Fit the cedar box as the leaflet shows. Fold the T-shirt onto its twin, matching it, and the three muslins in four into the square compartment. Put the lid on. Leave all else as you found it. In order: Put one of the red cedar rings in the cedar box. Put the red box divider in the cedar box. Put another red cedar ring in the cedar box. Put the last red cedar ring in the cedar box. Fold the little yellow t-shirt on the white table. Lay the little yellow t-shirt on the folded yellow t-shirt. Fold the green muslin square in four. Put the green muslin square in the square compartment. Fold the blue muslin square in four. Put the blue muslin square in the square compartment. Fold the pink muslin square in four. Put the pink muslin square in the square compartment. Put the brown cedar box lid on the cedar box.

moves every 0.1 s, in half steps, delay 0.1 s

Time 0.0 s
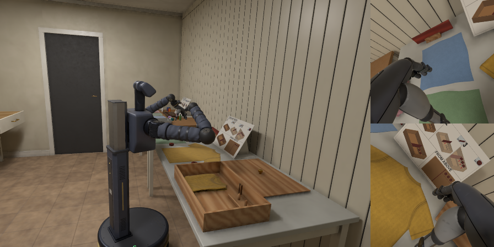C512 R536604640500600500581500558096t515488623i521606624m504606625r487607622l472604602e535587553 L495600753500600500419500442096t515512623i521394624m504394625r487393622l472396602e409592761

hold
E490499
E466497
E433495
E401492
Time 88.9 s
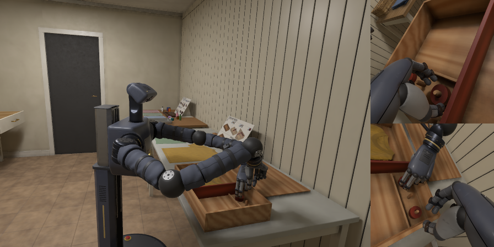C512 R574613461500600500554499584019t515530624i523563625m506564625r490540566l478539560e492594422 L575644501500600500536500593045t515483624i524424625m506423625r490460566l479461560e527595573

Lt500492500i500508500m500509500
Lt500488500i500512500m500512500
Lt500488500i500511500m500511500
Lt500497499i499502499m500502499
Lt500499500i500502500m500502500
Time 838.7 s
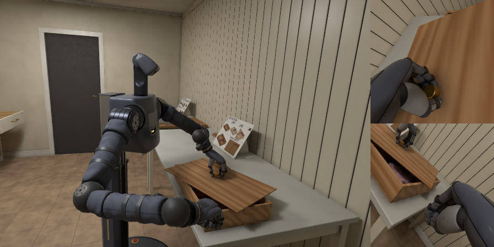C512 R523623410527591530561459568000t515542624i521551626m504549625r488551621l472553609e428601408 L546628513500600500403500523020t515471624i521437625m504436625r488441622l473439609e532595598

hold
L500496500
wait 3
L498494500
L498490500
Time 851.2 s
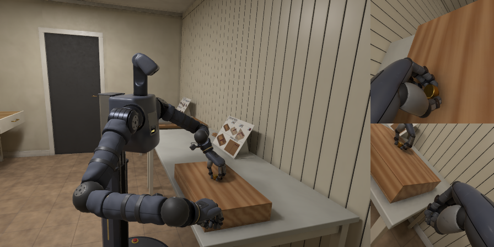C512 R523623410527591530561459568000t515542624i521551626m504549625r488551621l472553609e428600408 L544630511501600502420500560018t515470623i521437624m504436625r488442622l473440609e532591605

L498498504
L500496502
L500494500
hold
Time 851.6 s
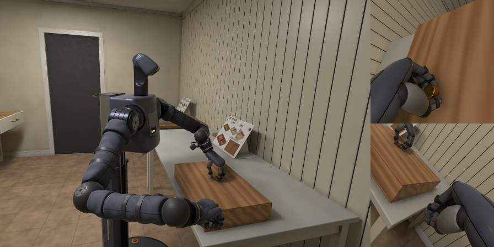C512 R523623410527591530561459568000t515542624i521551626m504549625r488551621l472553609e428600408 L544630511501600503420499560018t515469623i521437625m504436625r488442622l473440609e532591605

hold
L500500500t500494499i500504500m500502500
Lt500499500i500499500m500501500
Lt500501500i500498500m500498500r500498500l500498500
Lt500502500i500497500m500497500r500497500l500497500
Lt500504500i500496500m500496500r500495500l500495500
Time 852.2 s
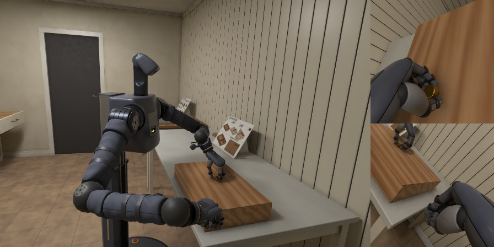C512 R523623410527591530561459568000t515542624i521551626m504549625r488551621l472553609e428600408 L544630511501600503420499560020t515471624i521436625m504435625r488441622l472439609e532591605

Lt500509500i500491500m500492500r500488500l500490500
Lt500510500i500487500m500491500r500488500l500487501
Lt500508500i500491500m500493500r500489500l500488500
Lr500493500l500492500
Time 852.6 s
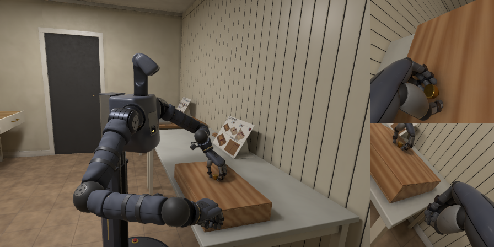C512 R523623410527591530561459568000t515542624i521551626m504549625r488551621l472553609e428600408 L544629511501600503420499560037t515479624i521427625m504427625r488430622l472429609e532591605

Li500498501
Lm500499500r500498500
hold
Li499498500
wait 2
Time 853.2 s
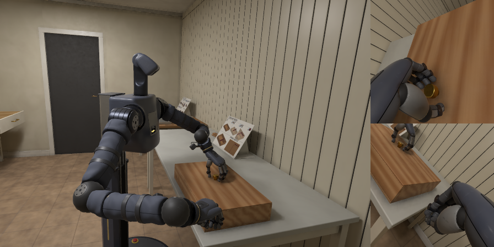C512 R523623410527591530561459568000t515542624i521551626m504549625r488551621l472553609e428600408 L543629511501600503420499560045t515483624i521422626m504423625r488423622l472421609e532591605

Li500499500
hold
Ri500498499m500501500 L500500502t500505501i500495500m500496500r500495500l500496500
R498498500t500495500i500505501m500507501r499507501l499507501 L500494500t500513501i500485500m500488500r500487500l500489499
R496496498t500482501i501518502m499522503r500515501l498516501 L502488500t500512500i500484499
R494492498t500473501i500523501m500523501r500526501l500525500 L500480498i500493499
